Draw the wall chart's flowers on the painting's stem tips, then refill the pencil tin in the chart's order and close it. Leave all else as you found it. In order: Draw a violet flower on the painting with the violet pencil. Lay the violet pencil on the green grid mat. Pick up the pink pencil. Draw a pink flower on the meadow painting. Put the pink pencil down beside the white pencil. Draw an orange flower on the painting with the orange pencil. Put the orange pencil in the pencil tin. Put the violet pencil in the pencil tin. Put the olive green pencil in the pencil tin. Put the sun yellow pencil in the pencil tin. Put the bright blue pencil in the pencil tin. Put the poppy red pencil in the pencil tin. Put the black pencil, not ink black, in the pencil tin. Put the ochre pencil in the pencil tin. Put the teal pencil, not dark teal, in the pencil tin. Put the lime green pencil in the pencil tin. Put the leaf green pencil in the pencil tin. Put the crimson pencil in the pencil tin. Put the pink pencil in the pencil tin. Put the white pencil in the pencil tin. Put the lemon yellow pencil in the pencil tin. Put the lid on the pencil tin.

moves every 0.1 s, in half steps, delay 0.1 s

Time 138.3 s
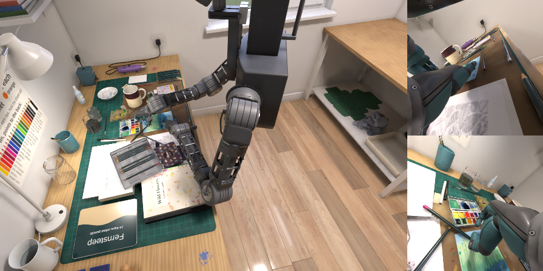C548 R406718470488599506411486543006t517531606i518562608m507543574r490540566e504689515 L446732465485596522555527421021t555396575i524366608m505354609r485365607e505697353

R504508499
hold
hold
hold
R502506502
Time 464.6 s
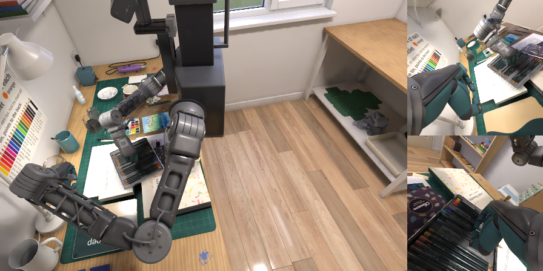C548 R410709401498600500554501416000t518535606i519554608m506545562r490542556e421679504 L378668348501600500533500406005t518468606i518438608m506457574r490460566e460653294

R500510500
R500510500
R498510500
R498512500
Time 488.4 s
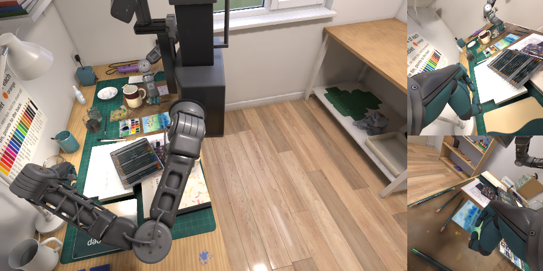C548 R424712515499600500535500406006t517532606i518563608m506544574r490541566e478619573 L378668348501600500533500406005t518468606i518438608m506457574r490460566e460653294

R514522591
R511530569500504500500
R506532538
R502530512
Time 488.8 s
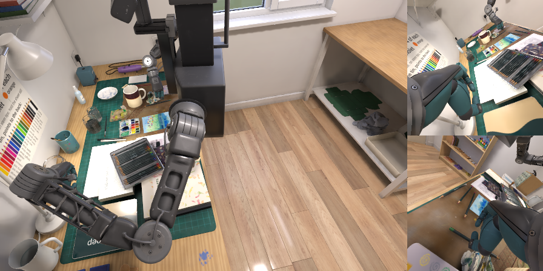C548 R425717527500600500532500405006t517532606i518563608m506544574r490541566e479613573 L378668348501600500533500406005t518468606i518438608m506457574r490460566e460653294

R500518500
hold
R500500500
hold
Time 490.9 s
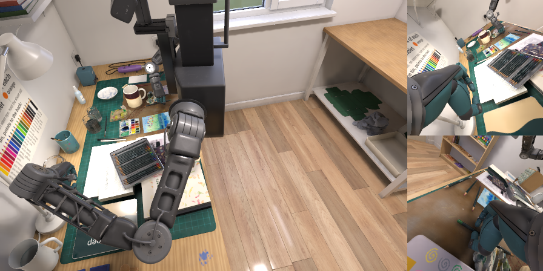C548 R426727527500600501533501405006t517532606i518562608m506544574r490541566e478622573 L378668348501600500533500406005t518468606i518438608m506457574r490460566e460653294

R500512500
R500498502
hold
hold
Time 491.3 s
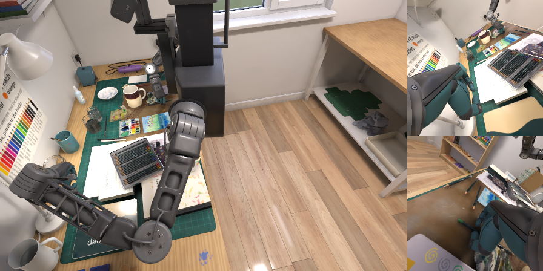C548 R426727527500600501533501405006t517532606i518563608m506544574r490541566e478622573 L378668348501600500533500406005t518468606i518438608m506457574r490460566e460653294

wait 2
Ri500499500
Rt500504501i501495500
R500502500
Rt500504500i500495500
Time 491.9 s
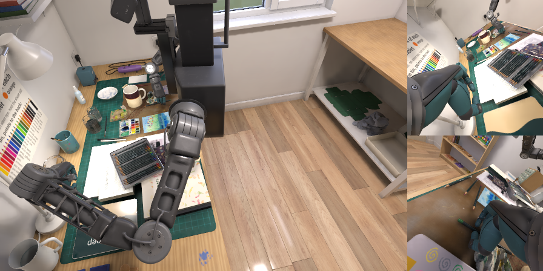C548 R426727527500600501533501405001t517535607i519559608m506544574r490541566e478622573 L378668348501600500533500406005t518468606i518438608m506457574r490460566e460653294

Ri500495500
Ri500495500
Rt500497500i500499500
Rt500500498i500498498m500500499r500500499
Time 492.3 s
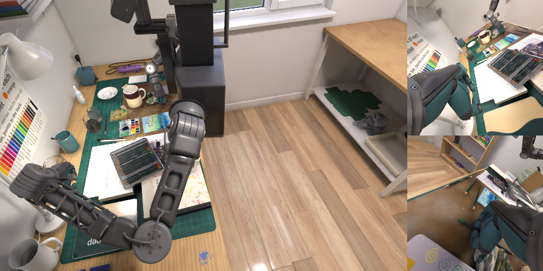C548 R426727526500600501533501405000t517536607i519555608m506544574r490541566e478622573 L378668348501600500533500406005t518468606i518438608m506457574r490460566e460653294

Rt501502498m500500497r500500497
R500502500t501504498i501496498m500500497
Rm500500497r500500497
R500498500m500500497r500500497
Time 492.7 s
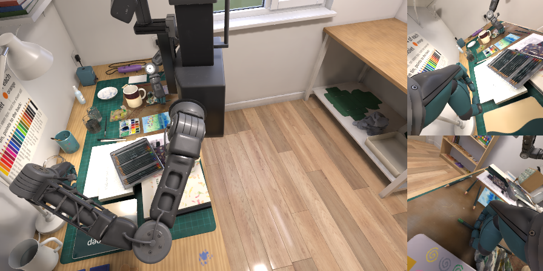C548 R425728527500600501533501405000t518536605i519555607m506544571r490541563e478623574 L378668348501600500533500406005t518468606i518438608m506457574r490460566e460653294

R500486500m500500497
R499468496t500504498i500496498m500500497r500500497
R496454476t500505498i501495498m500500497
R494448450500498498500m500500497r500501497
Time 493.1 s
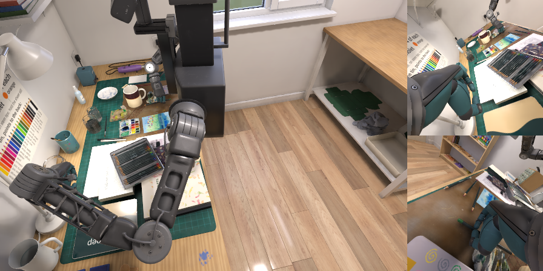C548 R425723526500600501532501405000t518536605i519554607m506544567r490541560e478618573 L378668348501600500533500406005t518468606i518438608m506457574r490460566e460653294

R492456422498496498500t500506498i501494497m500500497
R491468404498494500500t501506498m500501498r500501498
R492480398498494500500m500501498r500501499
R490484396498494500500
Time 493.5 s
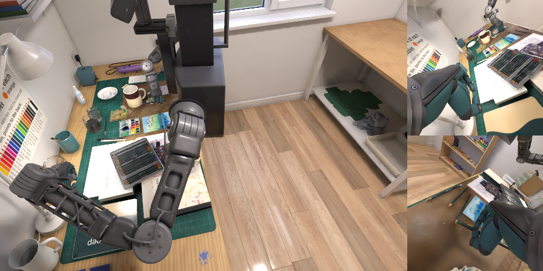C548 R424715509500600501536501407000t517536606i519554608m506544564r490542557e477626573 L378668348501600500533500406005t518468606i518438608m506457574r490460566e459653294

R490488394498494500500
R490488394500494500500
R492490394500494500500
R492492396498494500500
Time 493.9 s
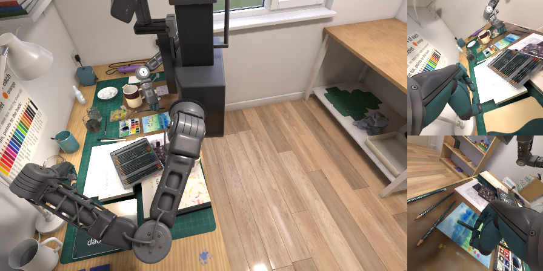C548 R422712487500600500540501408000t517536606i519554608m506545563r490542556e470651569 L378668348501600500533500406005t518468606i518438608m506457574r490460566e459653294

R490492396498494500500
R490492396500494500500
R490492394500494500500
R490492394498494500500
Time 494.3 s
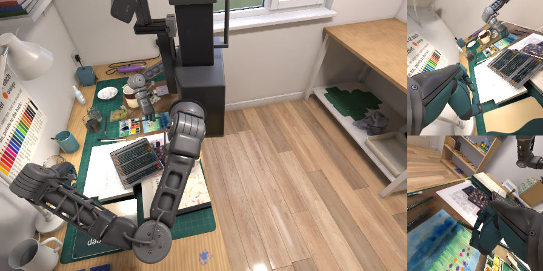C548 R419710465499600500544501410000t517536606i519554608m506545563r490542556e457670555 L378668348501600500533500406005t518468606i518438608m506457574r490460566e459653294

R492492396498494500500
R492492398500494500500
R490492396500494500500
R490492396498494500500
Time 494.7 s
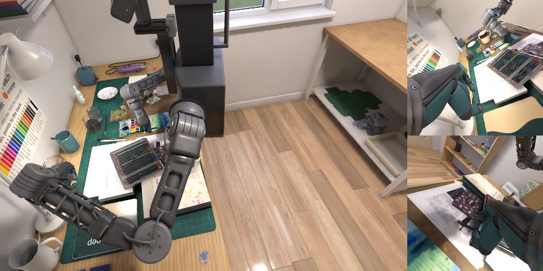C548 R417708441499600500548500412000t517536606i519554608m506545563r490542556e443681537 L378668348501600500533500406005t518468606i518438608m506457574r490460566e459653294

R490494396498494500500
R492494398498494500500
R492496408498494500500
R492498424
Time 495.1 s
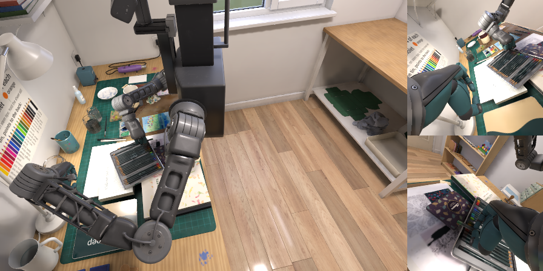C548 R415707419500600499552500415000t517536606i519554608m506545563r490542556e432685518 L378668348501600500533500406005t518468606i518438608m506457574r490460566e459653294

R495504452500498502500
R498510474
R500508490
hold
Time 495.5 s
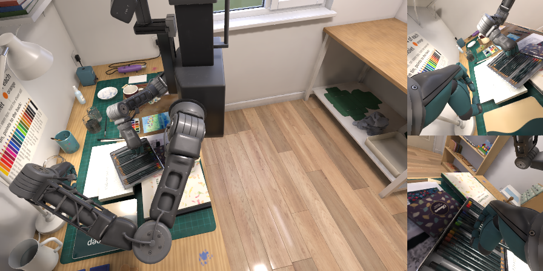C548 R414708412499600500553500415000t517536606i519554608m506545563r490542557e430685511 L378668348501600500533500406005t518468606i518438608m506457574r490460566e460653294

hold
hold
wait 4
R500504502
R500508502
